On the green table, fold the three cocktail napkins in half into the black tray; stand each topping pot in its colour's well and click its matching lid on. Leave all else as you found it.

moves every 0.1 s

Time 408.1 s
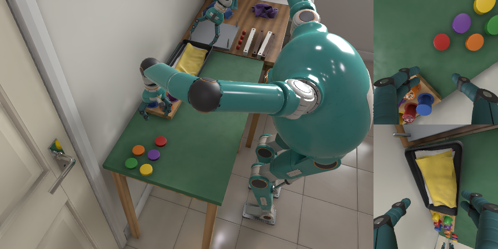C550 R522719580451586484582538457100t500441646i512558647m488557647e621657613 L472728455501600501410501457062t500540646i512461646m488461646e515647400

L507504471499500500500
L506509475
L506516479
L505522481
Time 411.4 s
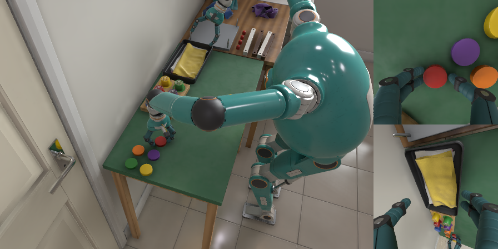C550 R523719580451586484582538457100t500441646i512558647m488557647e621657613 L476748440500600500410500457046t500533645i512470646m488469646e517654389

Lt500496500i500505500
Lt500496500i500505500m500505500
Lt500499500i500501500m500501500
Lt500487497i500509498m500509498
Lt500474491i500519494m500519494
Lt500466486i500526491m500526491
hold
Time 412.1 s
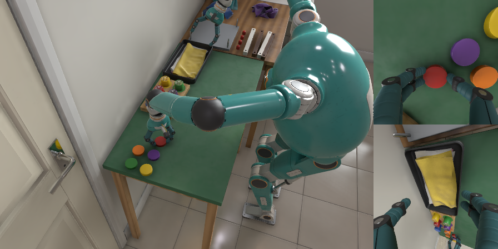C550 R522719580451586484582538457100t500441646i512558647m488557647e621657613 L476748440500600500410500457039t500529645i512473646m488472646e517654389

Lt500467486i500527490m500527491
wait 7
L500501500
hold
hold
L500494500
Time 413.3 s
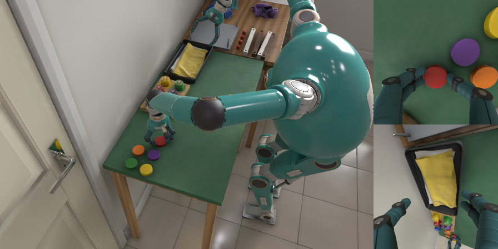C550 R522719580451586484582538457100t500441646i512558647m488557647e621657613 L476748439501600500410501457038t500528645i512474646m488472646e517654389

L500487501
L499481502
L499478503
L499476507
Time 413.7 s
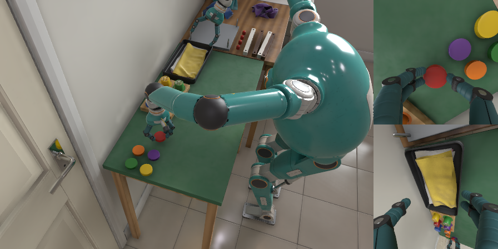C550 R522719580451586484582538457100t500441646i512558647m488557647e621657613 L476740441500600500410500457038t500528645i512474646m488472646e518652388

L499474513
L498474519
L498477523
L498485525e494491520
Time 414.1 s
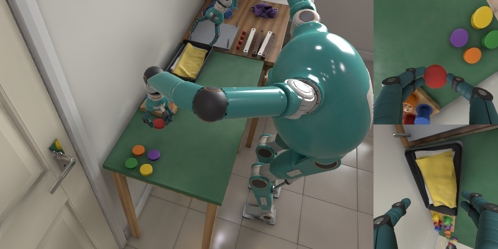C550 R522719580451586484582538457100t500441646i512558647m488557647e621657613 L475729449500600500410500457038t500528645i512474646m488472646e518648392

L498493526
L497496529
L497498532
L497499535
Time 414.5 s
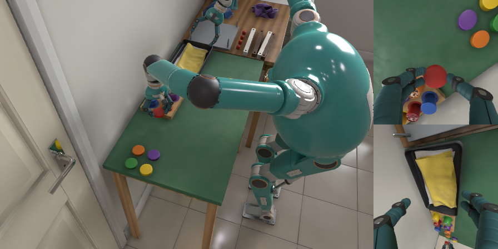C550 R522719580451586484582538457100t500441646i512558647m488557647e621657613 L474727462501600500410500457038t500528645i512474646m488472646e514647402

L497499537
L497499538
L497499539
L497500538
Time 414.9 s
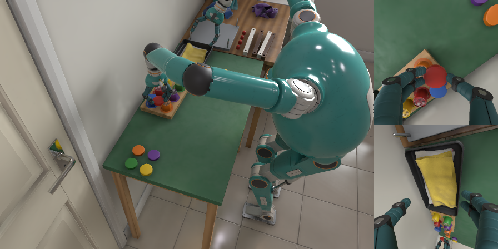C550 R522719580451586484582538457100t500441646i512558647m488557647e621657613 L473727479501600500410500457038t500528645i512474646m488472646e511648417

L497500537
L497500534
L498500532
L498500529
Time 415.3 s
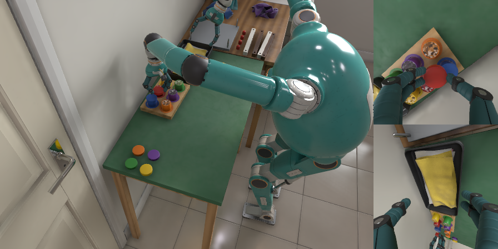C550 R522719580451586484582538457100t500441646i512558647m488557647e621657613 L472727494501600500410500457038t500528645i512474646m488472646e510651431

L498501525
L498504522
L499508519
L499511516
